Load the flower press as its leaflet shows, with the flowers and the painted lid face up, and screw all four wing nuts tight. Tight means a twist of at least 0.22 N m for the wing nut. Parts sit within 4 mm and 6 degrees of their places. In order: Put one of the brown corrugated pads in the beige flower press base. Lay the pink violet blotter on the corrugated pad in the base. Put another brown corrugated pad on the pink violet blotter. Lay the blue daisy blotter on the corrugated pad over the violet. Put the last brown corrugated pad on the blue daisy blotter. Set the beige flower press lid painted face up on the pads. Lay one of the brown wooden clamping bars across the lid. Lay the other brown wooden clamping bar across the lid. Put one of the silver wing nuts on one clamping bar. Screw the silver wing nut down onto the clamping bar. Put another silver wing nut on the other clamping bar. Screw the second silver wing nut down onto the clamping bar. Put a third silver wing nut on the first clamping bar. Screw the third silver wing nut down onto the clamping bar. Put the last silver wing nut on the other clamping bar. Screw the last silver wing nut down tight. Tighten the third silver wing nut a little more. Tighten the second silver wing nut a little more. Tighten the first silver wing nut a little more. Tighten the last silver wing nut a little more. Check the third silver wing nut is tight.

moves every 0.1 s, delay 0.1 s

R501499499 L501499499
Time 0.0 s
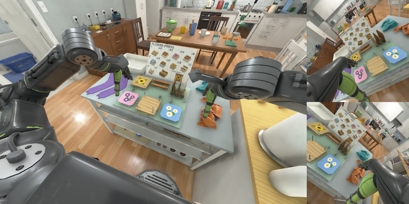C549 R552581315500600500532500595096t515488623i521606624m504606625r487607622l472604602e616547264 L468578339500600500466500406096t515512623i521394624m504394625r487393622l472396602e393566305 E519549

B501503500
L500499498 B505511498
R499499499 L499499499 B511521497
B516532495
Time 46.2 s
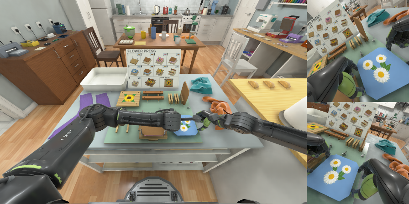C546 R560626328461592499499500600036t513512624i515582625m506544574r490540566l479539559e632563250 L527627326512599500500500400036t514488624i515418625m506457574r490460566l479461560e443584308 E500546

R495458499 L499459498e502479507
R491456499t503500500 L494457498e498477507
R481465499 L484464499t503500500e488482505
R466480499t504500500 L469479499e472491501
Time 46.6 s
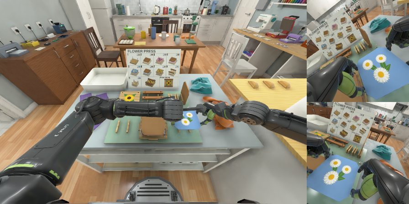C546 R557610328461592500499500600036t513512624i514581625m506544574r490540566l479539559e632560251 L523611326512599500500500400036t514488625i515418625m506457574r490460566l479461560e441576310 E500546

R456491499e490504536 L459492499t503500500e461498496
R452495499t504500500i501500500 L455497499e457499493
R452497498 L456498499
R453499498t504501500 L456498498t504500500
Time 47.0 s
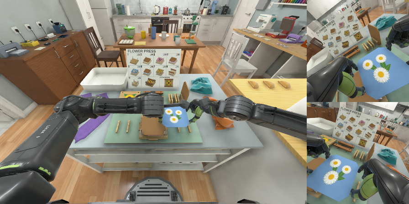C546 R542608328462592499499500600036t514511624i515581625m506544574r490540566l479539559e629561262 L508609326512599500500500400036t514488624i515418625m506457574r490460566l479461560e428575308 E500546

R453498498i501500501 L456498498
R453498498t504501501 L457499498
R459501498t505500501e471506537 L462502498i500501501
R469507498i501500500 L473507498t504501500
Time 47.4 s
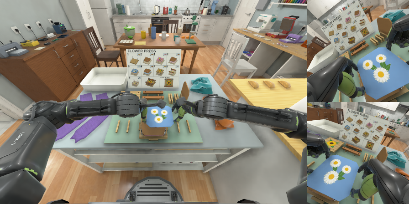C546 R522608327462592499499501600036t514512625i515582626m506544574r490540566l479539559e616567284 L487609326512599500500500400036t514488624i515418625m506457574r490460566l479461560e405575299 E500546

R481508498 L485508498t505501500
R492505498t502504500i501497500
Rt501509499i501491499m500500498r500500497l500500498 Lt505500500i501500499
Rt501514498i501487498m500500497
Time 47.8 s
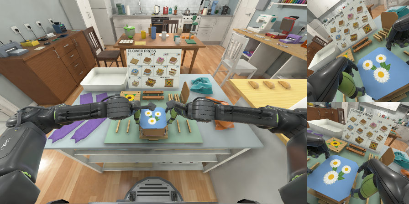C546 R517611327462592499499501600033t514514625i515580626m506544574r490540566l479540559e612568287 L483612326512599500500500400036t515489624i514419626m506457574r490460566l479461560e401576296 E500546

Rt502509499i501491499m500500497r500500497l500500497
R498501498500500501500t501500500i500501500m500500497r500500497 L501500500500501500500i501499500
R499504498501501502500t501495501i500505501m500500497r500500497l500500498 L501501500501502501500t503499500
R500506498t501494501i500505501m500500497l500501498 L502503500
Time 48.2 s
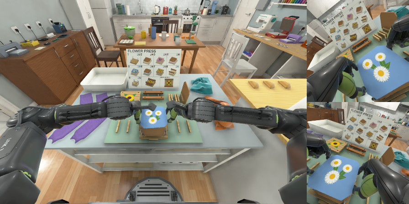C546 R517612327460592500499500600024t514520624i515574625m506544569r490540561l479540556e613569287 L484612326511599500498500400036t517489624i515418625m506457574r490460566l479461560e401576296 E500546

R500508498501501501500i500504500r500501499 L502506499t502499500
R499508498t502496500i500504500m500500501r500501500l500500501 L501508499
R498508498t502496500m500500502r500501502 L500508499t501499501
R498510499i500503500m500500503r500500502l501499502 L500510499
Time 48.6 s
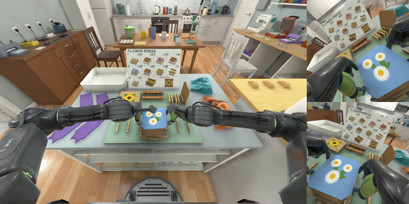C546 R517615327459591501500499600029t514517624i515578625m506544568r490541561l478540555e613571286 L484615327511599500498501400036t517488624i515418625m506457574r490460566l479461560e401577296 E500546

R499514499r500500502l501499502 L501513499501500500500t500499501e500505498
R499517498t501498500m500500502 L501516499i501500501e500505498
R499519499t501498500r500500502 L501518499
R499516499l500500501 L500516498t500500499
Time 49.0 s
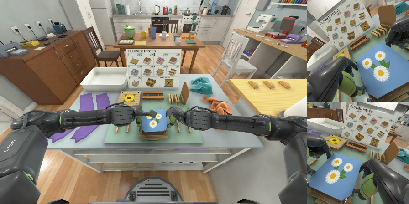C546 R517622327459591501500499600034t514513624i515580625m506544571r490541563l479539557e612576285 L484623327511599501498501400035t516487625i516418626m506457574r490460566l479461560e401581294 E500546

R499508499t501498500i500502500m500500503r500500502l500500502 L500509498t500498499i500504499
R500502499 L499503499t500490498i500511498m500500497r500500498l500499498
Rr500500502 Lt499501500i499499500m500499500r501500500l501500500
Li499496500m500500501r500500501
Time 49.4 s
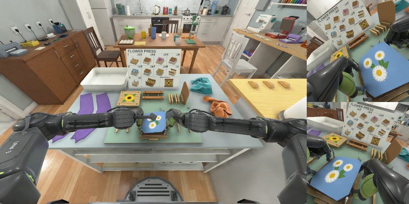C546 R517624327459591501500499600035t515513624i515582625m506544574r490541566l479539559e612577285 L484625326511599501498501400029t516484624i516425625m506456573r490460565l479461559e401582294 E500546

Lt499505500r500500501l500500501
Lt499505500
Rt499498501
R499499499500500500500 L500499499
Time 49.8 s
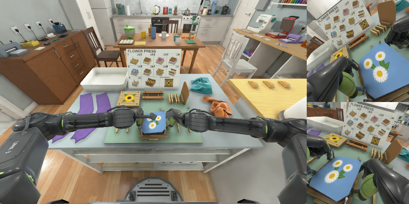C546 R517624327459591501500499600036t516512624i515582625m506544574r490541566l479539559e612577285 L484625327511599501498501400034t515487624i515419625m506457575r490460566l478461560e401582294 E500546

Lt499504500
L499499499
hold
hold
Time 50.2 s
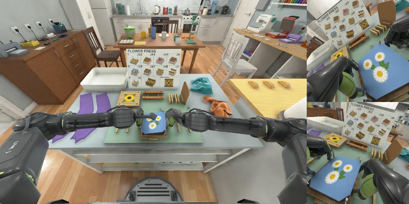C546 R517624327459591500500500600037t515511625i515582625m506544574r490541566l479539559e612577285 L484625327511599501498501400038t515490624i515419625m506457575r490460566l478461560e401582294 E500546

hold
Lt500500501
R501500499t500499499
R502501499 L498499499t500499500
R502501499 L497500499t500498500
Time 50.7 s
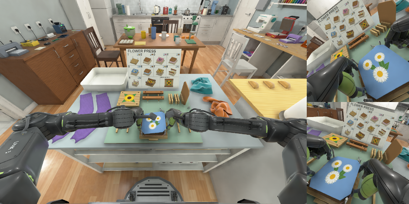C546 R517624327459591500500500600037t515511624i515582625m506544574r490541566l479539559e612577284 L484625327511599501498501400038t515490625i515419625m506457575r490460566l478461560e401582294 E500546

R503501499t499500500 L497500499
R503501499 L498499499
R502500499t499501500
R502500499
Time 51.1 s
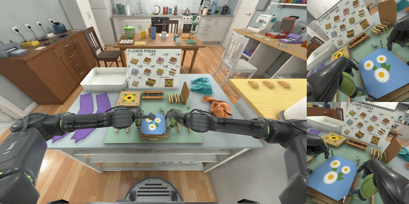C546 R518625327459591500500500600037t515511624i515582625m506544574r490541566l479539559e613577283 L483625327511599501498501400036t515489625i515419625m506457575r490460566l478461560e400582293 E500546

R503499499t500501500
R503499499
R503499499
R502499499
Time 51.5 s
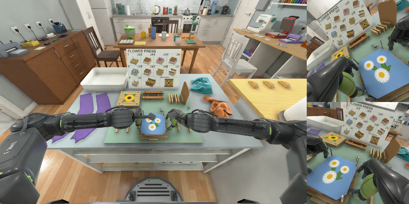C546 R520625327459591500500499600036t515512624i515582625m506544574r490541566l479539559e614576282 L483625327511599501498501400036t515489625i515419625m506457575r490460566l478461560e400582293 E500546

hold
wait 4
R500499499 L501500499
hold
L500499499
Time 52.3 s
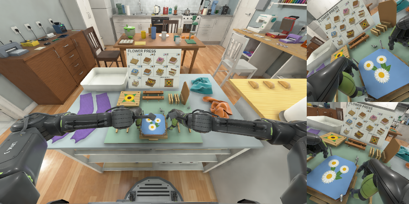C546 R520625327459591500500499600036t515512624i515582625m506544574r490541566l479539559e615576282 L483625327511599501498501400036t515488625i515419625m506457575r490460566l478461560e400582293 E500546

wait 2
R504490499 L493494499
R509479499 L487486499
R512468499 L484474499
R515461499 L483464499
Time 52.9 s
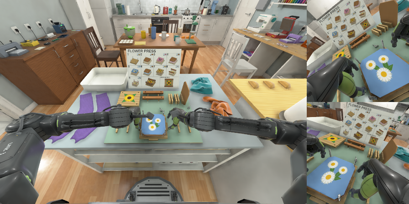C546 R522619327459591501500499600036t515512624i515582625m506544574r490541566l479539559e618572280 L480621326511599501498501400036t515488625i515419625m506457575r490460566l478461560e396578291 E500546

R520461499 L479460499
R523466499e516476481 L475463499e479475488
R521474499 L477471499
R516482500 L482480499
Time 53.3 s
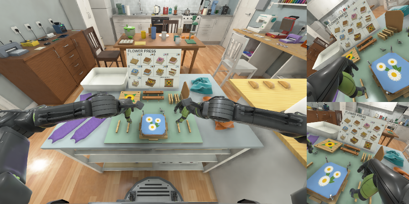C546 R530606327459591501500499600036t515512624i515582625m506544574r490541566l479539559e623564274 L472607327511599501498502400036t515488625i515419625m506457575r490460566l478461560e390571288 E500546

R508491500 L490490499
R502496500 L497496500
hold
hold
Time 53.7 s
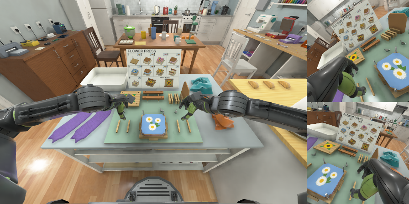C546 R534601327459591500500499600036t515512624i515582625m506544574r490541566l479539559e625561271 L467602327511599501498501400036t515488625i515419625m506457575r490460566l478461560e387567285 E500546

hold
Rt500497501i501504501m500500504
Rt500490501i503511501m499502520
Rt500483501i505515501m499523542
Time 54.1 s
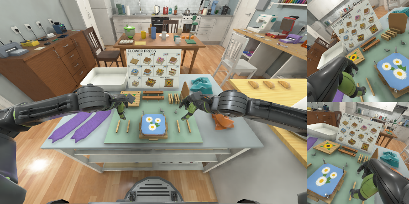C546 R534601327459591501500499600042t515508625i516587626m506543581r490541566l479539559e625561271 L467602327511599501498501400036t515488625i515419625m506457575r490460566l478461560e387567285 E500546

Rt501481498i506519498m500555544
Rt501486498i506513498m501553529
Rm501535508
Rm501516500
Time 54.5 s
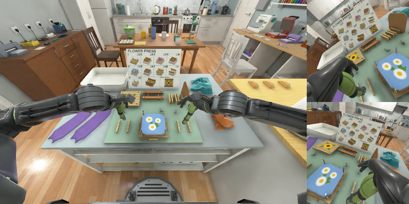C546 R534601327459591500500499600096t515489623i523606624m506598626r490541566l479539559e625561271 L467602327511599501498501400036t515488625i515419625m506457575r490460566l478461560e387567285 E500546

Rm500509499
R500498500t500505501i500495501m500493500 L497499499500500499500
R502491504500504499500t499511501i500488501m500488500 L488498499500500497500
R504484509499509499500t499515501i500487501m500488500 L476496499500500494500
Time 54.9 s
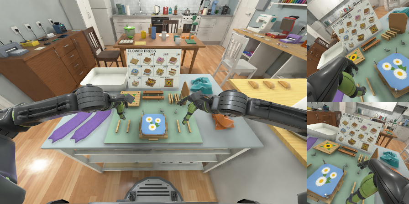C546 R535600328459591501502499600090t515493624i524600626m506596625r490541566l479539559e625561271 L465602327512599501498501400036t515488625i515419625m506457575r490460566l478461560e384567283 E500546

R505487516497516498500t500513500i500489500m500488500 L464494498499499491500
R507494524497522497500t500512500i500489500m500488500 L456494498499499490500
R510498533496527497500t500513500i500489500m500488500 L455495499499500490500
R513498539495532496500t500513500i500489500m500488500e474494535 L459495499500500490500
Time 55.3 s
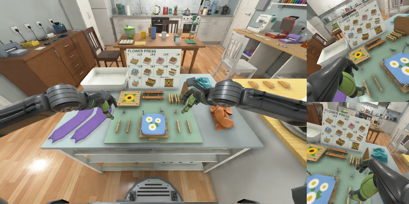C546 R538596337463593507527503596062t515508624i524586626m506583625r490541566l479539559e621560278 L451600327524597500499500400036t515488625i515419625m506457575r490460566l478461560e374565267 E500546

R514498543494536495500t500511500i500489500m500488500e467493539 L467495500500499492500
R515498545494538495500t500509500i500488500m500488500e460493540 L477495500500499494500
R515499546494539495500t500509500i500489500m500494500e456494538 L488497499
R515499545494539495500t500503500i500494500m500496500e453494535 L496499499500500499500
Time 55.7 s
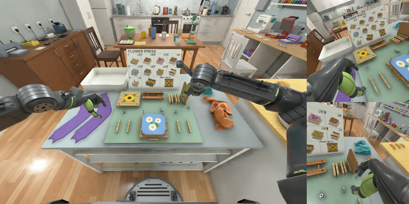C546 R545596359477596515577508563031t515523625i524570626m506568626r490541566l479539559e603557297 L438599327534594499499500400036t515488625i515419625m506457575r490460566l478461560e368559248 E500546

R514499542495536495500t500503500i500496500e453493530
R513499537495532495500i500498499m500498499e453486524
R511498531496526496500t501507499i500495499m500496499r500500498l500500499e458487518
R510498525498521497500t500502500i500500499m501500500r500499500l500500501e461494515
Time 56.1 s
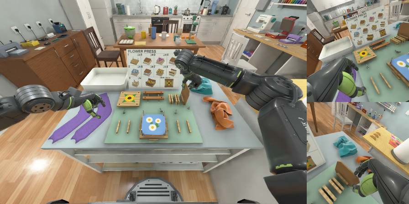C546 R550597374490598515597506524026t515525625i524566625m506566625r490541566l479539559e588554306 L438599327534594499499500400036t515488625i515419625m506457575r490460566l478461560e368559247 E500546

R508499518499516498500t500501500i500501500m500501500
R506499512499511498500l500500501
R504498506499506499500i500501501m500501500
hold
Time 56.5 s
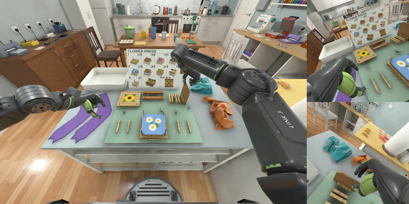C546 R553596381496599513600504502024t515528624i524566625m506566625r490540566l479539560e573552311 L438599327534594499499500400036t515488625i515419625m506457575r490460566l478461560e368559247 E500546

R501499499501500500500
hold
hold
hold
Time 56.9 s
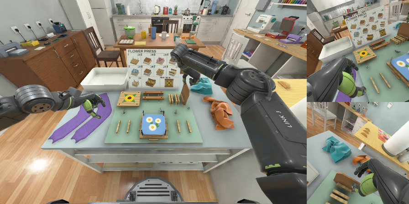C546 R553596381496599514600504502024t515528624i524566626m507566625r490540566l479539560e573552311 L438599327534594499499500400036t515488625i515419625m506457575r490460566l478461560e368559247 E500546

hold
R502500499 L502499499
hold
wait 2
R501509499
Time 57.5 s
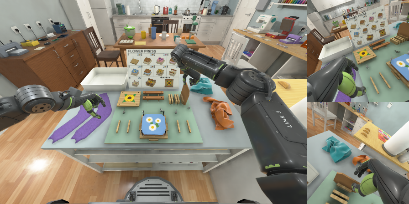C546 R553596381496599514600504502024t515528624i524566626m507566625r490540566l479539560e574552311 L439599327534594499499500400036t515488625i515419625m506457575r490460566l478461560e368559247 E500546

R501518499
R502522498
R502519499t500505500i500494500m500496500
R501512499
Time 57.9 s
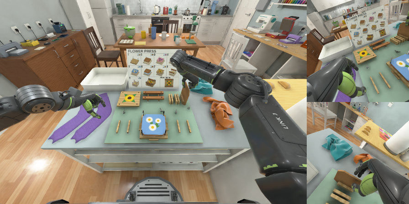C546 R553604381496599514600504502024t515528624i524566626m507566625r490540566l479539560e574556311 L439599327534594499499500400036t515488625i515419625m506457575r490460566l478461560e368559247 E500546

Rt500505500i500494500m500495500
Rt500505500i500494500m500495500
Rt500504500i500494500m500495500
Rt500504500i500493500m500495500
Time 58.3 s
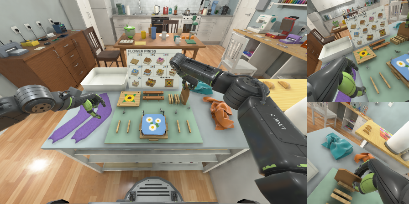C546 R553606381496599514600504502008t515535625i524557626m507559625r490540566l479539560e574558311 L439599327534594499499500400036t515488625i515419625m506457575r490460566l478461560e368559247 E500546

Rt500505500i500493499m500495500
Rt500505500m500495500
Rt499500500i500498499m500495500
Rt500504499i499497499m500499500
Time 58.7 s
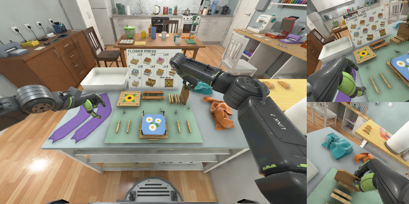C546 R553606381496599514600504502003t515536625i525553626m507553626r490540566l479539560e574557311 L439599327534594499499500400036t515488625i515419625m506457575r490460566l478461560e368559247 E500546

Rt500510496i498495498m499498498r500501498l500500498
Rt501516494i498493497m499496497r500500497l501500497
R501497499t502517494i498491497m499495497
R501484499t502515495r500500497l501501497
R501470498500500501500m500494497r500500497
